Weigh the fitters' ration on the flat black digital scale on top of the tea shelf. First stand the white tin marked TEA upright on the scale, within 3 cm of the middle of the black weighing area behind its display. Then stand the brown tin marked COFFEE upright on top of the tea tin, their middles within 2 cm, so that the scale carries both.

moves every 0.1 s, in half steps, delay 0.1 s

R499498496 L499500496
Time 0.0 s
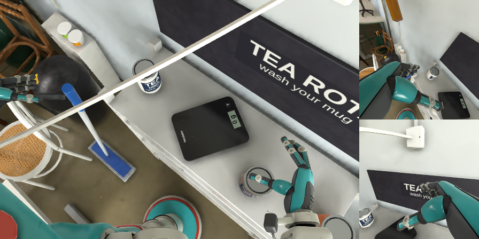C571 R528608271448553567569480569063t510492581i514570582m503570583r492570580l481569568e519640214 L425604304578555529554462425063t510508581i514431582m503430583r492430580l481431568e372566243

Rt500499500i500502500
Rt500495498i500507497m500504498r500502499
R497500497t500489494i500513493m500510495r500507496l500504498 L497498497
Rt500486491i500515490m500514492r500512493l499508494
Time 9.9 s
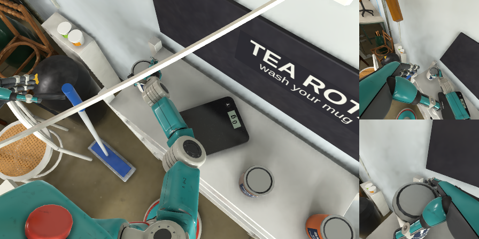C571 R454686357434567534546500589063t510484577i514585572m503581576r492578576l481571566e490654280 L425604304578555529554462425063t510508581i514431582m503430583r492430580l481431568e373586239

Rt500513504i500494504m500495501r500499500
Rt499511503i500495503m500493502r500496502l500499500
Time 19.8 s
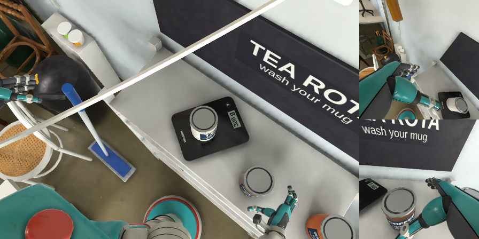C571 R541675260470570565590500543063t510475570i513588570m502588571r491588568l479583554e498657192 L425604304578555529554462425063t510508581i514431582m503430583r492430580l481431568e373585240

R501500501
hold
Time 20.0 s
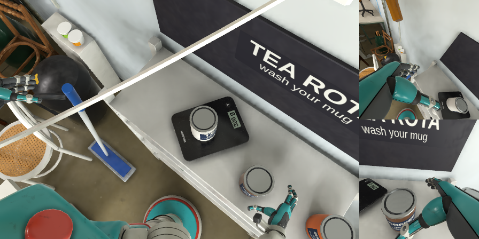C571 R541675260470570565590500543063t510475570i513588570m502588571r491588568l479583554e499657192 L425604304578555529554462425063t510508581i514431582m503430583r492430580l481431568e373585240

hold
hold
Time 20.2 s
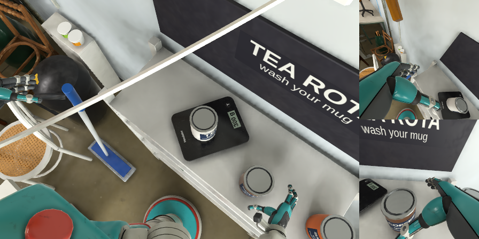C571 R541675261470570565590500543063t510475570i513588570m502588571r491588568l479583554e499657192 L425604304578555529554462425063t510508581i514431582m503430583r492430580l481431568e373585240

R493510507
R487522518
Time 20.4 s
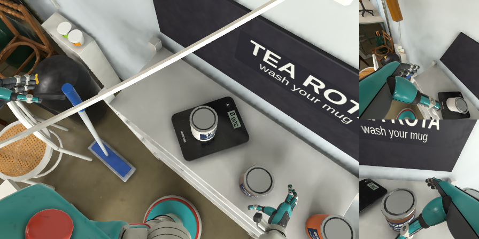C571 R541676261470570565590500543063t510475570i513588570m502588571r491588568l479583554e499658192 L425604304578555529554462425063t510508581i514431582m503430583r492430580l481431568e373585240

R483530525501502501500
R482532527
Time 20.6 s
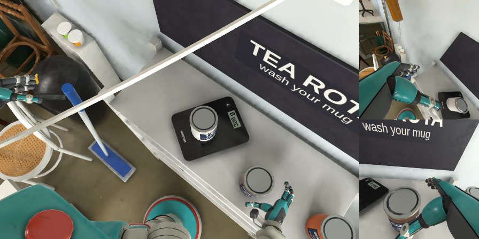C571 R539679264470569565591500542063t510475570i513588570m502588571r491588568l479583554e498660194 L425604304578555529554462425063t510508581i514431582m503430583r492430580l481431568e373585240

R483530525
R486526523
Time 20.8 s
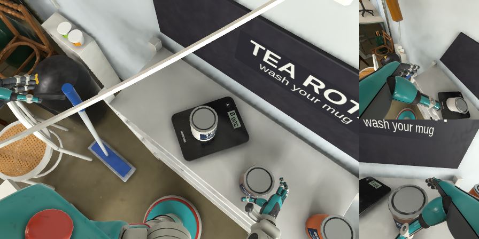C571 R537682267470569565591500542063t510475570i513588570m502588571r491588568l479583554e497663196 L425604304578555529554462425063t510508581i514431582m503430583r492430580l481431568e373585240

R489522517
R492516511
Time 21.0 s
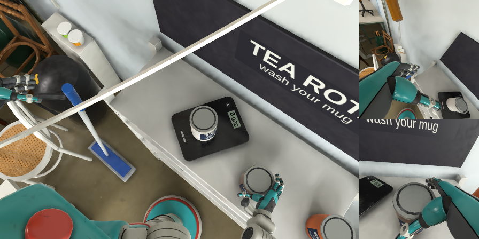C571 R536685269470569565591500542063t510475570i513588570m502588571r491588568l479583554e496665198 L425604304578555529554462425063t510508581i514431582m503430583r492430580l481431568e373585240

R494508506
hold
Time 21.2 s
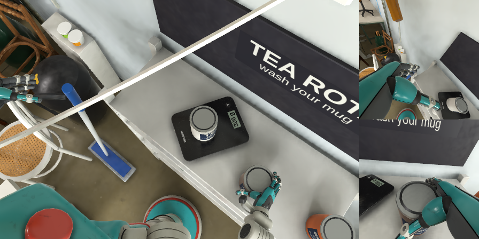C571 R535686271470569565591500542063t510475570i513588570m502588571r491588568l479583554e496666199 L425604304578555529554462425063t510508581i514431582m503430583r492430580l481431568e373585240

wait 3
Rt500504503i500495504m501495504r501495504l501496505
hold
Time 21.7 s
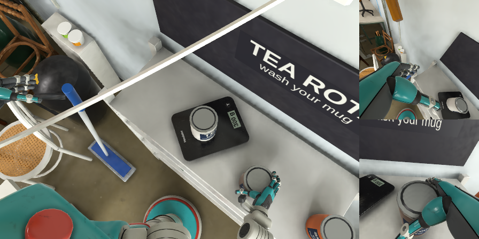C571 R535686271470569565591500542063t510475570i513587570m502588571r491588568l480583554e496666199 L425604304578555529554462425063t510508581i514431582m503430583r492430580l481431568e373585240

Rt500503503i500499501m500495504r500495504l501496505
Rt500502502i500502499m500495504r500495504l501496504
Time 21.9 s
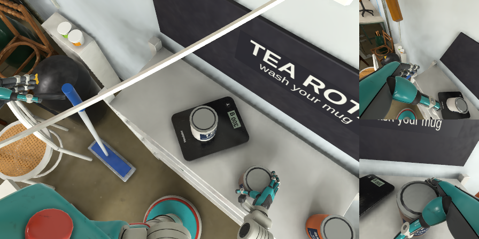C571 R535686271470569565591500542063t510478573i514585572m503584574r492584571l480580558e496666199 L425604304578555529554462425063t510508581i514431582m503430583r492430580l481431568e373585240

Ri500502498m500494503r500495503l501496504
Rt500502501m500499500r500495503l501496504
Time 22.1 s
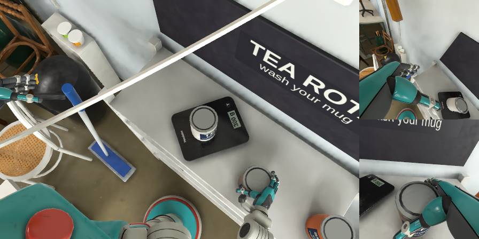C571 R536686271470569565591500542063t510480574i514586571m503582576r492582573l481577561e496666199 L425604304578555529554462425063t510508581i514431582m503430583r492430580l481431568e373585240

Rt500503502r500495503l500496504
Rr500501500l500496503
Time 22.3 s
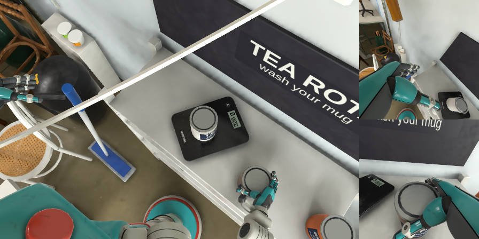C571 R536686271470569565591500542063t510480574i514587570m503581576r492579575l482575563e496666199 L425604304578555529554462425063t510508581i514431582m503430583r492430580l481431568e373585240

Rm500499500r499500500l500497502
Rt500509504i500495503m500496501r500498501l500503497
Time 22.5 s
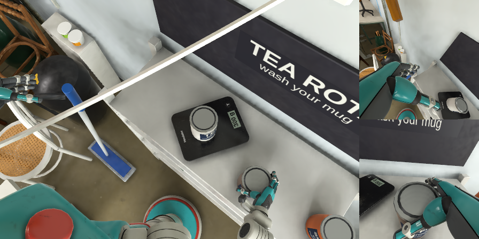C571 R535686270470569565591500542063t510482576i514587570m503581576r492580575l481572565e496666199 L425604304578555529554462425063t510508581i514431582m503430583r492430580l481431568e373585240

R500500497t500506502i500497502m500497501r500498501
Rt500505502i500497502m500497502l500503498
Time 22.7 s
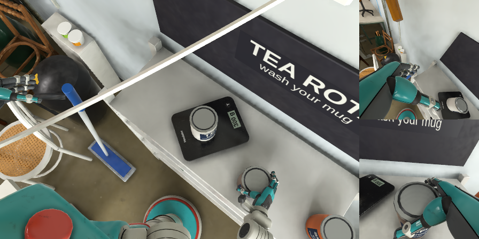C571 R535686270470569565591500542063t511485577i514583572m503580576r491579575l481575563e495666199 L425604304578555529554462425063t510508581i514431582m503430583r492430580l481431568e373585240

Rt499504502i500498502m500496502r500498501
Rt499505503i500497503m500495503r500497501l500499501
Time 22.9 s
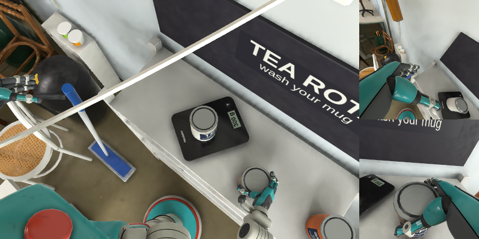C571 R535686270470569565591500542063t511486577i514583573m503579577r492579575l481576562e495666199 L425604304578555529554462425063t510508581i514431582m503430583r492430580l481431568e373585240

Rt499506503i500497502l500498502
Rt500508503i500497502m500495502
